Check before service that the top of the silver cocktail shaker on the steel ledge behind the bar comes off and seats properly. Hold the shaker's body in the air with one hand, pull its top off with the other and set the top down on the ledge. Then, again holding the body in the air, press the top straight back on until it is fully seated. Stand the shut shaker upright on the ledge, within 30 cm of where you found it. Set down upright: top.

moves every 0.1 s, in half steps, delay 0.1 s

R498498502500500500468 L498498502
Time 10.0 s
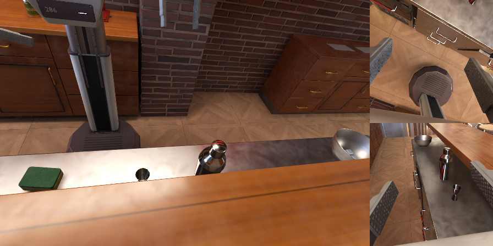C546 R412567358599513497500474403104e296588391 L506562412513590459409494458104e517497500

R512500499502504502500 L505508492496502500500
R532504497505508508500 L516524475490506497500
R559508493511512515500 L530542454482510495500
R577510486512518521500 L541556437476512494500
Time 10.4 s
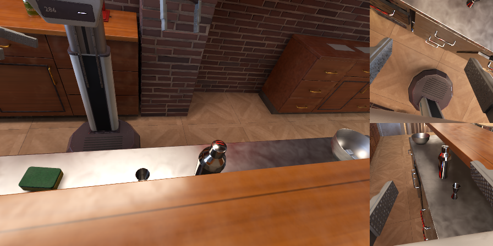C546 R418568357598518493497478402104e301587386 L508566407513587453408494462104e522503498

R588512485514522523500 L546562428472512494500
R589510487516522525500 L546564428470514494500
R585510489516522523500 L542562429472514494500e550632478
R581510489514522523500 L536558431473514492500e524584496
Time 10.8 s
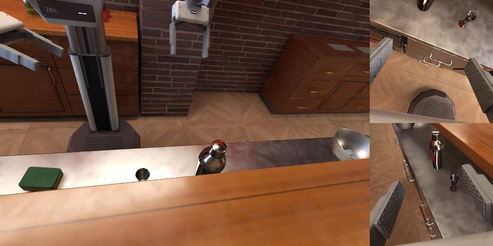C546 R437571353592535482485487402072e320579372 L518580392511576436404491473104e535528493

R577510488514522523500 L536556433473514492500e507542509
R577508488514520523500 L538556433471514492500
R581510489516522523500e615408469 L540558431471514492500
R585512489516522525500e616392479 L544562427471512492500
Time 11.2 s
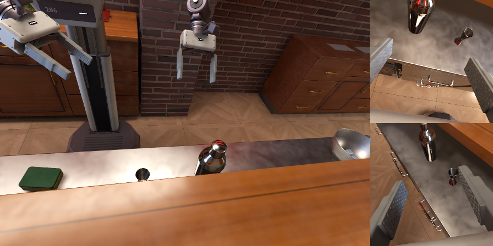C546 R452573351583549475475493403072e337569366 L525590379508565424402492483104e536534494

R583512489516522525500e611388491 L546560430470512494500
R583510489516522523500e614394507 L544560431470514494500
R581508489516524523500e625400522 L542560431469514491500
R579508490516522523500e631408537 L540558431469514491500
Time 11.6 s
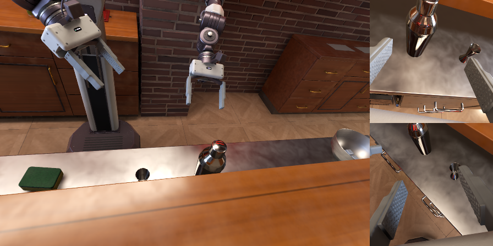C546 R472576348566568469459499409072e367542365 L536605363502546411400495496104e539548485

R573506494514520521500e626422549 L537552439473512492500
R559506495511516517500e610442551 L528544450478510494500
R536502497507512511500e577468540 L517526467484506495500
Re538484521 L505508484
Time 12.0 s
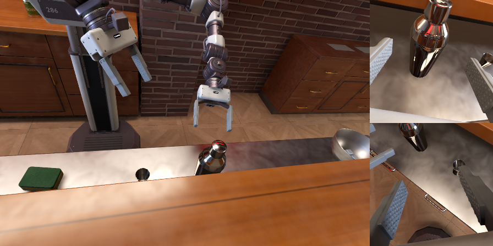C546 R485578347554578468449500414072e384531373 L542614353497533406400499503104e539559478

hold
R492496503500500500500 L496496502498500500500
hold
hold
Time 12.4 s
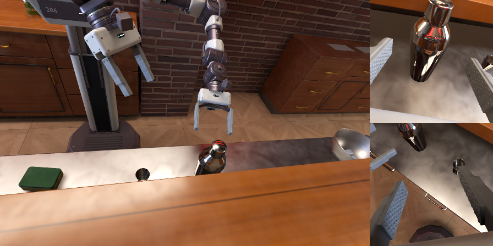C546 R485578347553579468448500415072e388529375 L542615352496531405400500504104e539562476

L500498502
R498500502
L494494503
R492498503 L494492503
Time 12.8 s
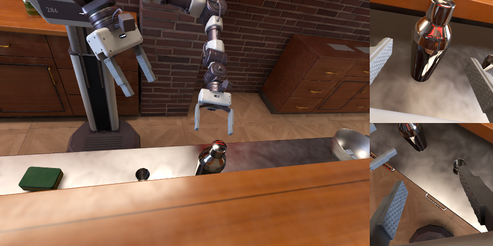C546 R486578347552579468448500415072e389529375 L543615352496531405400500504104e539562476

hold
hold
hold
L497516488
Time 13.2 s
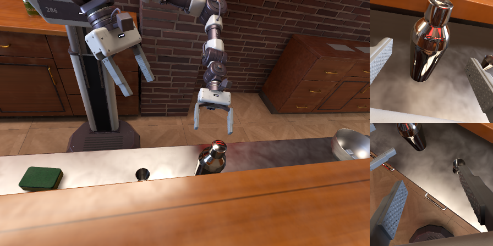C546 R485578347552579468448500415072e388529375 L542615352496531405400500504104e539562476

L494536471
L494560455
L495570443
L493572435
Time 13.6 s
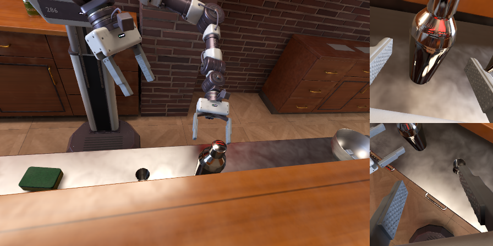C546 R485578347552579468448500415072e388529375 L542625343496531405400500504104e537573467

L492566431
L493548435
L494532447502500498489
L496518455
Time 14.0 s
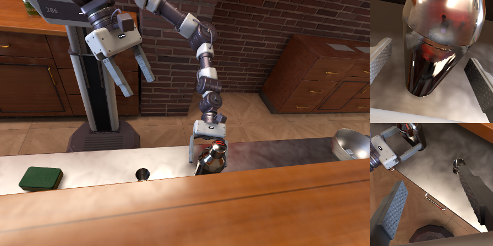C546 R485578347552579468448500415072e388529375 L541637330496531405400500505102e531584454

L497514464
L496508480500498500500
hold
hold
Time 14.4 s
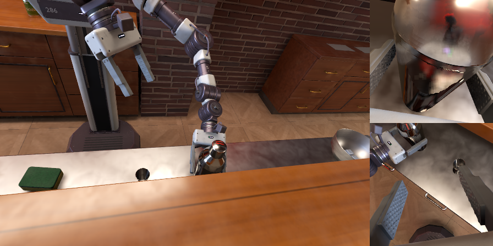C546 R485578347552579468448500415072e388529375 L541639324496531405400500504093e528587448

L498496504500500500460
L498496502500500500460
L498496502500500500460
L496498502500500500460
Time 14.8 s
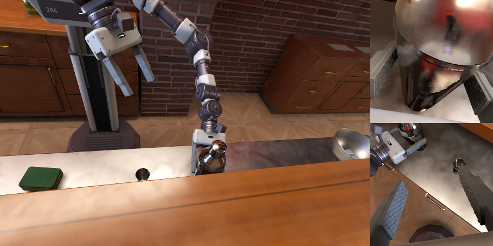C546 R485578347552579468448500415072e388529375 L541639325496531405400500504078e528587448

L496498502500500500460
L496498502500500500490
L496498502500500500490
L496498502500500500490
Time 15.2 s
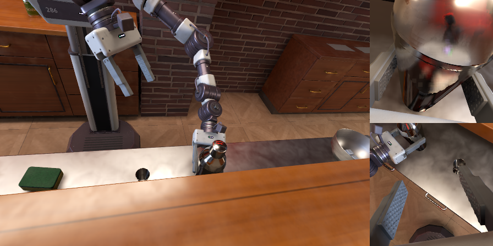C546 R485578347552579468448500415072e388529375 L541639324496531405400500504077e528587448

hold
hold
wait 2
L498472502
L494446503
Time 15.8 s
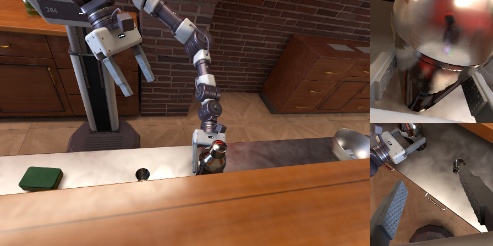C546 R485578347552579468448500415072e388529375 L541638325496532405400500504077e529586448

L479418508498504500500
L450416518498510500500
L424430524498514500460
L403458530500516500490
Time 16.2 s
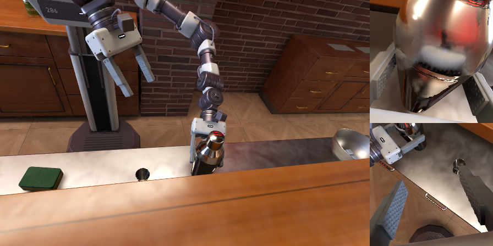C546 R485578347552579468448500415072e388529375 L535625326493531405400500508080e533580453

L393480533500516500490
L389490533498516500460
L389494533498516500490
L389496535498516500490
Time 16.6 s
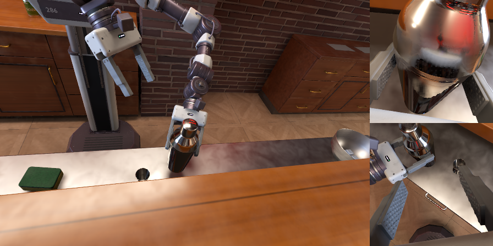C546 R485578347552579468448500415072e388529375 L511621333481532407402500520080e535577459

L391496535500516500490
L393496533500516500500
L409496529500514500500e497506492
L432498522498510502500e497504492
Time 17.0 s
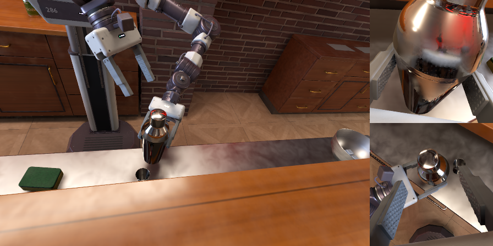C546 R485578347552579468448500415072e388529375 L492621339473532409404500529080e534578460

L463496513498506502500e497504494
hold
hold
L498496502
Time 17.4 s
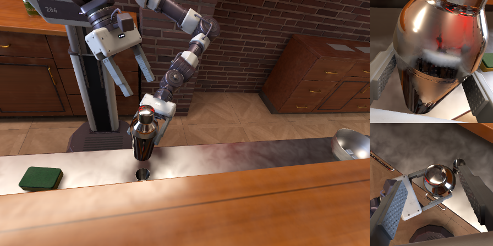C546 R485578347552579468448500415072e388529375 L486621340469531410405500532079e534578459

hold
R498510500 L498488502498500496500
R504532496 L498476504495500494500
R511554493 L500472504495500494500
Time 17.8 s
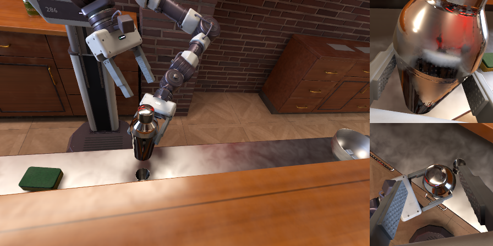C546 R486581346552579468448500415072e389531375 L486620341470531410405502532079e534577460

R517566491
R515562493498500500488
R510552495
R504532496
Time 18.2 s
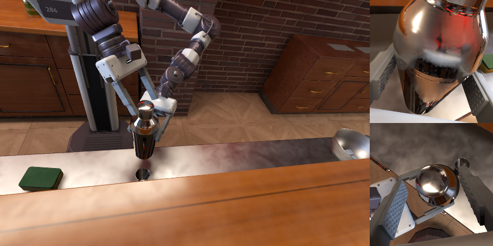C546 R489592345552579468448500415068e391537375 L486618341470530409405504532079e535577460

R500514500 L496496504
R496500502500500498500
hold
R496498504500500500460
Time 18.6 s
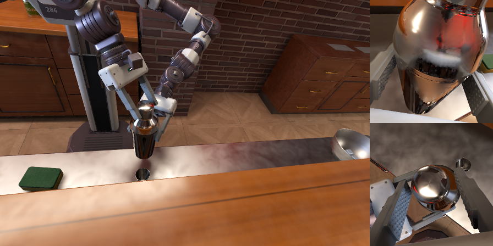C546 R490595344553579468448500415060e391540375 L486618341470530409405504532079e535577460

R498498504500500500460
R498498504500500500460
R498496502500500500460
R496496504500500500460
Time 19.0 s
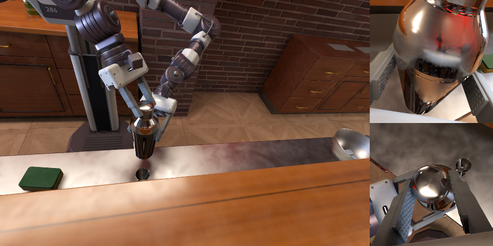C546 R490596344553579468448500415045e392540375 L486618341470530409405504532079e535577460

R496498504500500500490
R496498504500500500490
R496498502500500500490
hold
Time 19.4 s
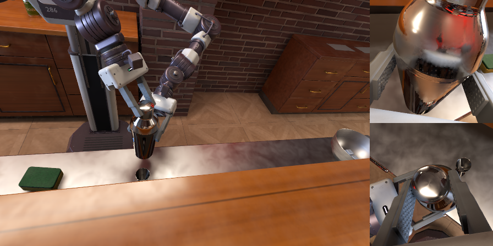C546 R490596344553579468448500415044e392540375 L486618341470530409405504532079e535577460

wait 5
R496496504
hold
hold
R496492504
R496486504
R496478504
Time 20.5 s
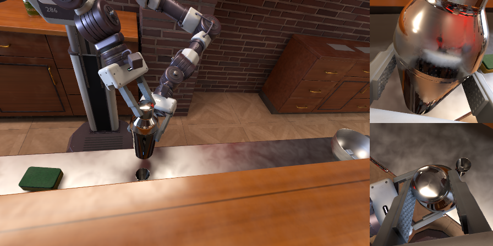C546 R490595344553579468448500415044e392539375 L486618341470530409405504532079e535577460

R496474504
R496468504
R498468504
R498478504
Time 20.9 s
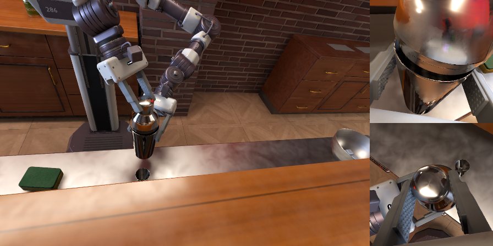C546 R490591344552579468448500415044e392537376 L486618341470530409405504532079e535577460

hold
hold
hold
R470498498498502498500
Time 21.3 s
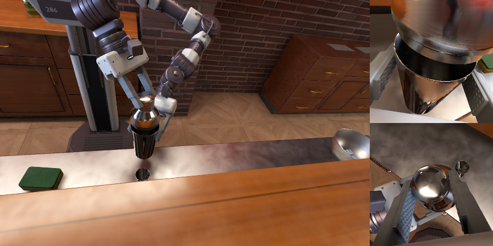C546 R490588344552579468448500415044e392535376 L486618341470530409405504532079e535577460

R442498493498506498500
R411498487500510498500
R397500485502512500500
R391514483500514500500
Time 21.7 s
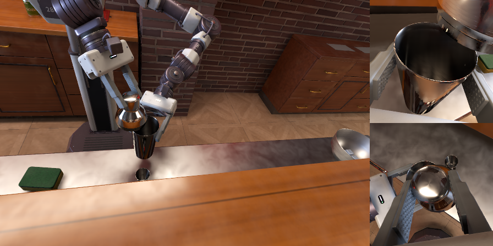C546 R478588342552578465444500417044e383536371 L486618341470530409405504532079e535577460

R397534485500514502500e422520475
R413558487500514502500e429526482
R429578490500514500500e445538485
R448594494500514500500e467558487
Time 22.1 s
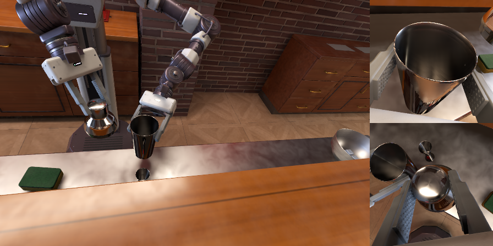C546 R459597338548578460436499423044e366540365 L486618341470530409405504532079e535577460

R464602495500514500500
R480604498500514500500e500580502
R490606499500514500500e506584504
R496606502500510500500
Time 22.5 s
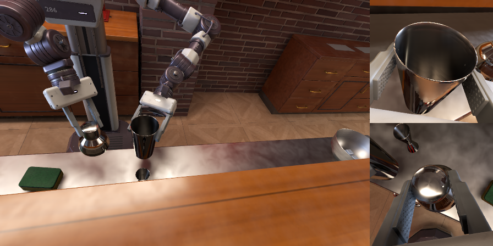C546 R453621336543579455428500431044e362558364 L486618341470530409405504532079e535577460

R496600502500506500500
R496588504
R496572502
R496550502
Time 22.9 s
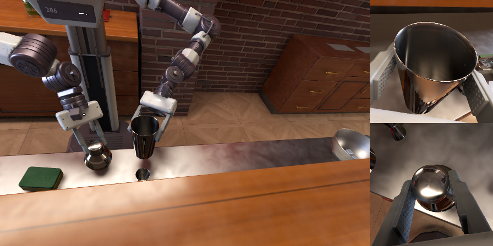C546 R453638336541579454426500433044e362568366 L486618341470530409405504532079e535577460

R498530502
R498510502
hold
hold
